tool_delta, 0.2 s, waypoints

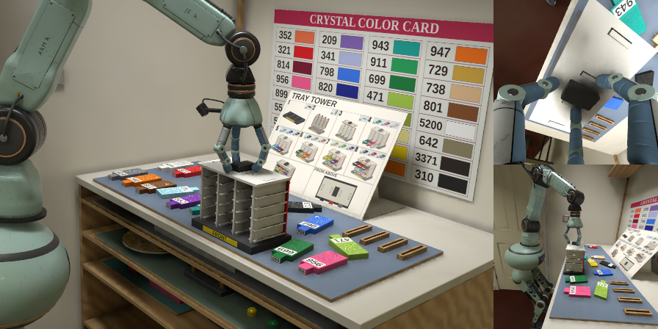R 3 351 1301, 3 100 0, 74 -3 67, 56, tips 0 -34 146, 35 19 146, -30 17 147. Base. Camera 527, 1 26 97, 100 -5 0

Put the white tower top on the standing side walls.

R500500489500500500501t500498501i496498500m499500500
